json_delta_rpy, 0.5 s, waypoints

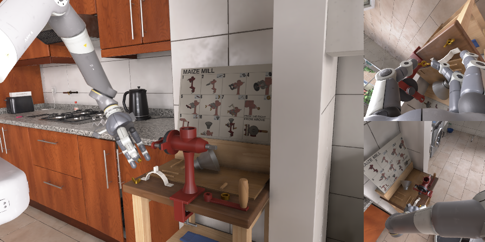R 547 79 114, 1 -61 -79, 66 60 -46, 32, tips 0 -29 175, 30 94 176, 0 27 177, -30 95 176. Base. Camera 10 -628 389, 73 66 -18, 66 -75 -4

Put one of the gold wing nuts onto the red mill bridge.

{"arm": {"position": {"x": -2.0, "y": -5.2, "z": 9.5}, "rotation": {"roll": -3.7, "pitch": -11.8, "yaw": -6.7}, "grip": 0.12, "thumb": {"thumb_x": 0.0, "thumb_y": 12.2, "thumb_z": -3.5}, "index": {"index_x": 0.0, "index_y": -0.2, "index_z": 0.5}, "middle": {"middle_x": 0.0, "middle_y": -20.5, "middle_z": -6.5}, "ring": {"ring_x": 0.0, "ring_y": -0.9, "ring_z": 0.6}}}
